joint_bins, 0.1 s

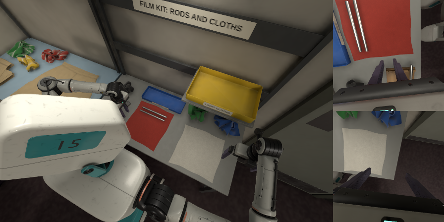R joints 155 88 -134 101 96 -110 14, 351 -503 212, 0 0 -100, 0 -100 0, 128. L joints 100 51 -102 119 -87 83 -25, 395 206 87, 1 0 -100, -100 2 -1, 34. Torso joints 325. Base. Camera 77 -259 973, 44 22 -87, 43 -90 -1

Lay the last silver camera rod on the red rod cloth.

128 128 128 128 128 128 128 255 128 143 127 137 126 130 120 67 128 128 128 128
